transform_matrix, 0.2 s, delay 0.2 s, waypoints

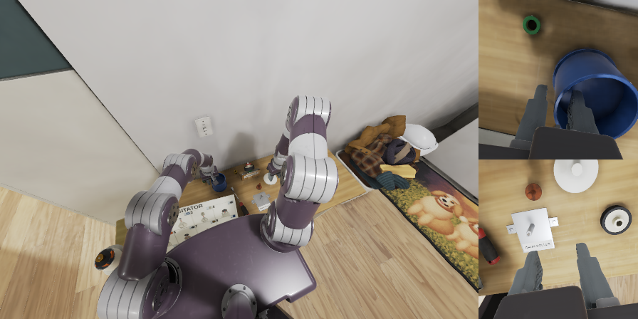R 321 -353 206, 0 0 -100, 0 -100 0, 40. L 484 -38 82, 0 0 -100, 0 -100 0, 26. Base. Camera 11 -29 949, 53 -21 -82, -37 -93 0
right matrix: 1.000 0.000 0.004 0.321 0.000 -1.000 -0.003 -0.353 0.004 0.003 -1.000 0.206; gripper: 0.040
left matrix: 1.000 -0.005 0.002 0.484 -0.005 -1.000 -0.001 -0.038 0.002 0.001 -1.000 0.082; gripper: 0.026
base: 0.000 0.000 0.000

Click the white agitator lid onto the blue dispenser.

right matrix: 1.000 0.015 0.003 0.320 0.015 -1.000 0.000 -0.352 0.003 0.000 -1.000 0.206
left matrix: 1.000 0.005 0.004 0.483 0.005 -1.000 -0.001 -0.037 0.004 0.001 -1.000 0.079
base: 0.001 0.000 0.000
